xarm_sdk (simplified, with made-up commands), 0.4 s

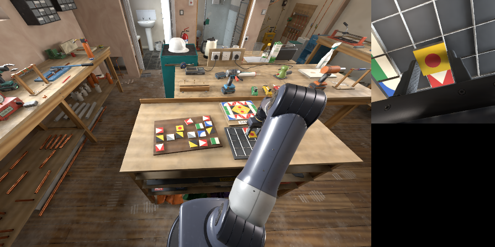R 524 -266 55, 1 0 -100, -3 100 0, 47. Base. Camera 22 152 674, 69 -1 -72, -1 -100 0
arm.set_servo_cartesian([523.5, -266.3, 55.0, -179.8, 0.4, -178.1])
arm.set_gripper_position(363)
base.move(0.0, 0.0, 0.0)

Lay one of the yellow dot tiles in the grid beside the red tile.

arm.set_servo_cartesian([524.2, -266.6, 49.3, -179.8, 0.4, -178.1])
arm.set_gripper_position(318)
base.move(-0.2, -0.2, 0.0)
